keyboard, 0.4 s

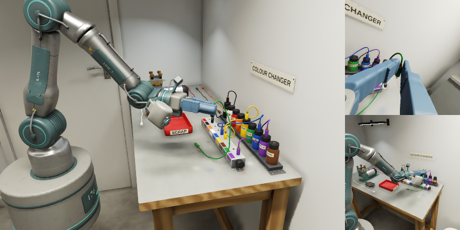R 113 291 718, 93 12 -35, -33 -15 -93, 8. Base. Camera 506, -2 39 92, 100 4 0

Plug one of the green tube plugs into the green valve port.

> d59 f81 w39 i4 e4 l5 x8
